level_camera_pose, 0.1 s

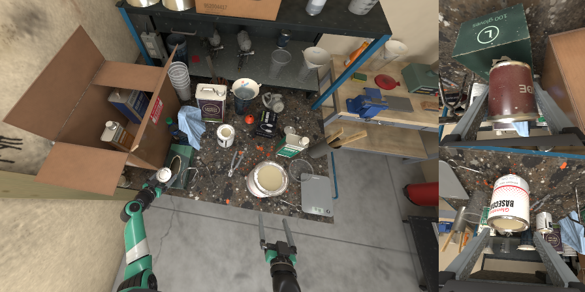R 202 619 -62, 13 65 75, -98 0 17, 80. L -266 757 139, 24 67 70, -94 0 33, 71. Base. Head 10 69. Camera 893, 0 93 36, 100 0 0
R550655234513565575402500517080 L434689285524567570406500533071 B500500500 E500500

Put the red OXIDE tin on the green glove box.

L437689295525568569406500534061
